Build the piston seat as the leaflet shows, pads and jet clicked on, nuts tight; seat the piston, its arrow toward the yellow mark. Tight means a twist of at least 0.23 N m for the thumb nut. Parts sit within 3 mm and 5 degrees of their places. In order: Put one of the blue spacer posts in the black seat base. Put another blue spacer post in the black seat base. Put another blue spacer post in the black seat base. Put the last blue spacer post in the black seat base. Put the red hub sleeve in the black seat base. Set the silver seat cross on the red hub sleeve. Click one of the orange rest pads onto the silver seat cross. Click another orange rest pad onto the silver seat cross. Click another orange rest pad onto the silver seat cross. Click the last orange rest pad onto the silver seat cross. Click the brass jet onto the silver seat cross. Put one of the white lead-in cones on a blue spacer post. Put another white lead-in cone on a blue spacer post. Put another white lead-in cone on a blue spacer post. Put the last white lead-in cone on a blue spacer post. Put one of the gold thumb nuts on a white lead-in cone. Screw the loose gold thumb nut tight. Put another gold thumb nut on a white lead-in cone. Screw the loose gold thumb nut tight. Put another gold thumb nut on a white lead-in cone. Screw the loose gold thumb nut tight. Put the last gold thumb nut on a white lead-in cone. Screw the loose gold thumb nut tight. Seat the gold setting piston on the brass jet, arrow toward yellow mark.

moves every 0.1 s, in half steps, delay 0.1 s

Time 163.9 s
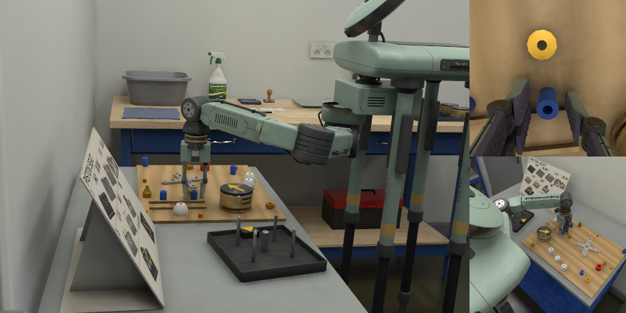C515 R477635646500600500600500506032e554584599

R500500500
hold
hold
hold
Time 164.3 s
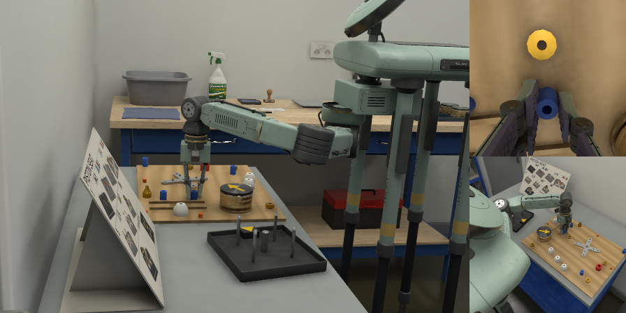C515 R477635646500600500600500506018e554584599

hold
R500480500e501486502
R500458500e501474504
R500428500e499462508
R502414496e501460509
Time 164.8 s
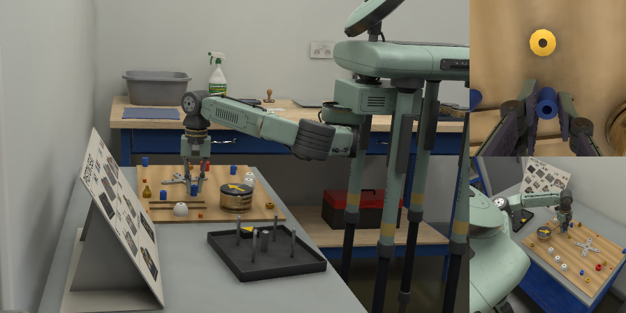C515 R477627646500600500600500506018e554580600

R510410483e512458506
R518424467500502500500e524466500
R524450451500512500500e535476494
R526472441500524500500e550474491
